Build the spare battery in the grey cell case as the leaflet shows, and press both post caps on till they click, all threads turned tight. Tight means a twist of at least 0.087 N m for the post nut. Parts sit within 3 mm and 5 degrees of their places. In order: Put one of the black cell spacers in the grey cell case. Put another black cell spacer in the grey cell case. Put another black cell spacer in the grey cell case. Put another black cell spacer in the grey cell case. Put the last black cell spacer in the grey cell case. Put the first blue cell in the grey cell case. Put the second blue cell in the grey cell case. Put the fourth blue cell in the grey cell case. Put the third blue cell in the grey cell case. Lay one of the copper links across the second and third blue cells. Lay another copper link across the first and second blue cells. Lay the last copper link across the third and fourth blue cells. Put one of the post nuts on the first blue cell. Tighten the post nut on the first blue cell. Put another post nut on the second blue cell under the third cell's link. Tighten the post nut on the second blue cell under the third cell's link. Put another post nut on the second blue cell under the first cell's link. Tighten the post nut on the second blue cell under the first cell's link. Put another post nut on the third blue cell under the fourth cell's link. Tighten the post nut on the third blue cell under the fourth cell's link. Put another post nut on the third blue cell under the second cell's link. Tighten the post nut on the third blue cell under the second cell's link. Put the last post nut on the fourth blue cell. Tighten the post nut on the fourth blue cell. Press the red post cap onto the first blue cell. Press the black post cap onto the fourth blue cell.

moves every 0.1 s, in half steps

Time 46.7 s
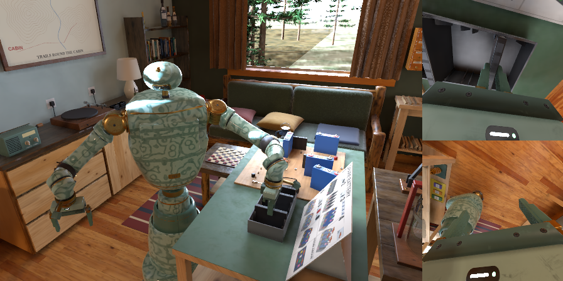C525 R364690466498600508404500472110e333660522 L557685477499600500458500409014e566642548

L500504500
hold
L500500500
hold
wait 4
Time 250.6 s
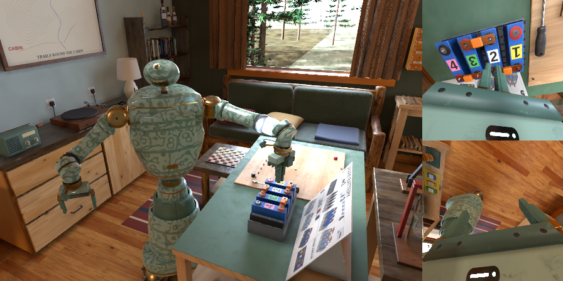C525 R357691493497600508404500473110e326661549 L565659493500600500576500565009e560622564

L401502427500478500500
L406504433498480500500e437500438
L428504450498484500500
L448506467498488502500
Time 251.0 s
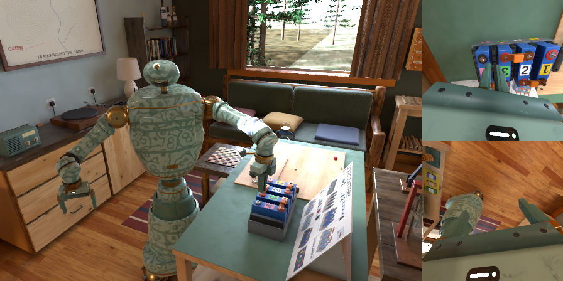C525 R357691493498600508404500473110e326661549 L546660480500600501566499575009e547621550

L474502483
hold
L500498502500500500500
hold
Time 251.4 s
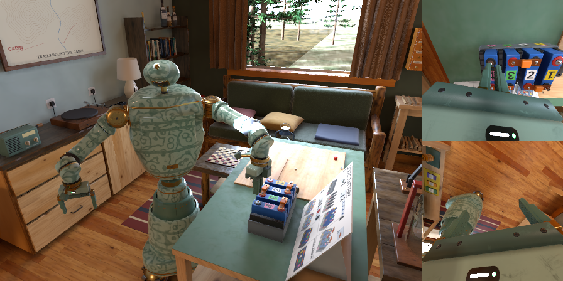C525 R357691493498600508404500473110e326661549 L543660477500600500563500577009e544621549

hold
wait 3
L502498500
hold
hold
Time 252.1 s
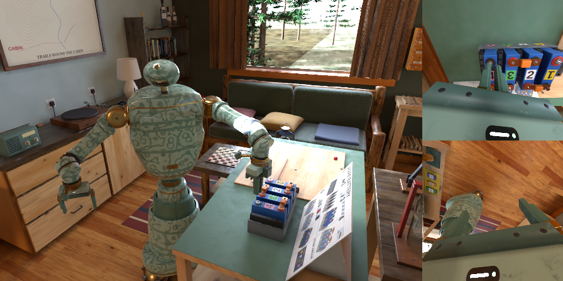C525 R357691493498600508404500473110e326661549 L543660477500600500563500577009e544621549

hold
B500498505
L500498502 B500491518
B501482536
B502474551
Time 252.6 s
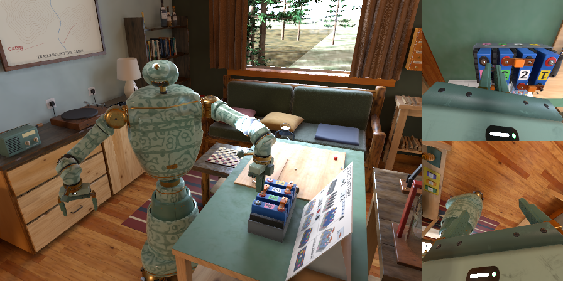C525 R360691488497600508405500468110e326661542 L546660482500600500559500581009e544621553

B502470559
B502469561
B502472555
B501480540
